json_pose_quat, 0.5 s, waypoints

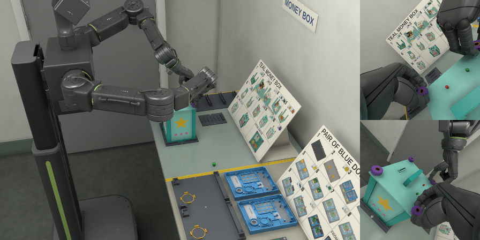R 533 -72 189, 0 0 -100, -13 99 0, 16, tips 12 25 104, 20 54 105, 5 52 106, -8 34 56, -18 32 50. L 531 65 189, 0 0 -100, -100 1 0, 16, tips 13 -24 105, 20 -51 106, 6 -53 106, -8 -34 55, -18 -33 50. Base. Camera 198 -1426 1092, 16 80 -58, 98 -21 -2
{"right": {"position": [0.533, -0.072, 0.189], "rotation": [0.001, -0.064, 0.998, -0.002], "gripper": 0.016, "thumb": [0.012, 0.025, 0.104], "index": [0.020, 0.054, 0.105], "middle": [0.005, 0.052, 0.106], "ring": [-0.008, 0.034, 0.056], "little": [-0.018, 0.032, 0.050]}, "left": {"position": [0.531, 0.065, 0.189], "rotation": [0.000, -0.705, 0.709, 0.001], "gripper": 0.016, "thumb": [0.013, -0.024, 0.105], "index": [0.020, -0.051, 0.106], "middle": [0.006, -0.053, 0.106], "ring": [-0.008, -0.034, 0.055], "little": [-0.018, -0.033, 0.050]}, "base": [0.000, 0.000, 0.000]}

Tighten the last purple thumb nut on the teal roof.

{"right": {"position": [0.533, -0.073, 0.188], "rotation": [-0.001, 0.388, 0.922, -0.004], "gripper": 0.000, "thumb": [0.015, 0.039, 0.100], "index": [0.019, 0.047, 0.102], "middle": [0.005, 0.045, 0.102], "ring": [-0.008, 0.034, 0.053], "little": [-0.017, 0.033, 0.048]}, "left": {"position": [0.530, 0.066, 0.189], "rotation": [0.001, -0.321, 0.947, 0.003], "gripper": 0.001, "thumb": [0.014, -0.040, 0.100], "index": [0.019, -0.044, 0.103], "middle": [0.005, -0.045, 0.103], "ring": [-0.008, -0.034, 0.052], "little": [-0.017, -0.033, 0.047]}}
